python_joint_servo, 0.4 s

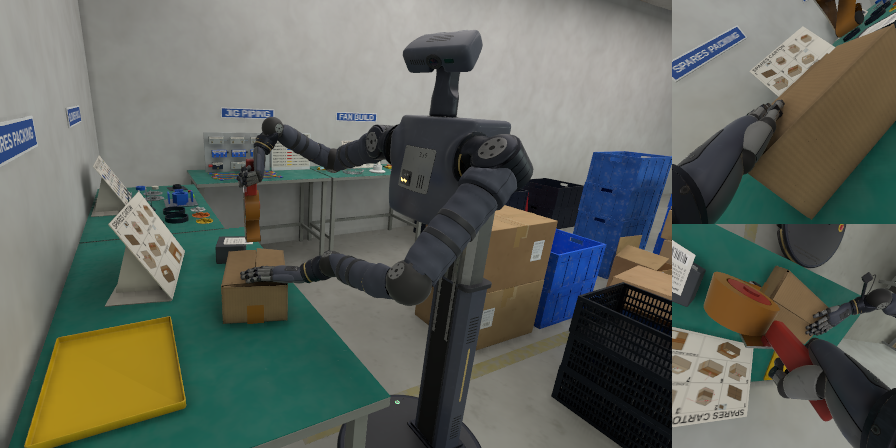R joints 2 71 17 115 81 -80 -134, 503 -443 367, 90 -12 -42, -31 52 -79, 0, tips 38 62 103, 20 38 75, 5 37 73, -10 38 58, -22 37 55. L joints 44 5 -97 85 -20 -50 82, 458 -183 72, 35 -26 -90, -71 55 -44, 29, tips 56 -104 73, 28 -144 96, 4 -154 101, -17 -144 98, -40 -123 84. Torso joints 816. Base. Camera 772 795 625, -45 -84 -30, -89 45 5
right.servo_j([0.034, 1.232, 0.297, 1.999, 1.410, -1.391, -2.339])
right.gripper.move(0.000)
right.move_thumb(0.038, 0.062, 0.103)
right.move_index(0.020, 0.038, 0.075)
right.move_middle(0.005, 0.037, 0.073)
right.move_ring(-0.010, 0.038, 0.058)
right.move_little(-0.022, 0.037, 0.055)
left.servo_j([0.774, 0.094, -1.688, 1.492, -0.347, -0.872, 1.431])
left.gripper.move(0.029)
left.move_thumb(0.056, -0.104, 0.073)
left.move_index(0.028, -0.144, 0.096)
left.move_middle(0.004, -0.154, 0.101)
left.move_ring(-0.017, -0.144, 0.098)
left.move_little(-0.040, -0.123, 0.084)
torso.move(0.816)
base.move(0.000, 0.000, 0.000)

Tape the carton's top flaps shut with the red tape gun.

right.servo_j([0.050, 1.247, 0.275, 1.999, 1.414, -1.392, -2.329])
right.move_thumb(0.034, 0.073, 0.097)
right.move_index(0.021, 0.045, 0.052)
right.move_middle(0.006, 0.041, 0.052)
left.servo_j([0.778, 0.111, -1.694, 1.484, -0.323, -0.835, 1.424])
left.gripper.move(0.028)
left.move_thumb(0.056, -0.104, 0.074)
left.move_index(0.026, -0.139, 0.101)
left.move_middle(0.004, -0.155, 0.101)
left.move_ring(-0.018, -0.143, 0.099)
left.move_little(-0.040, -0.122, 0.085)
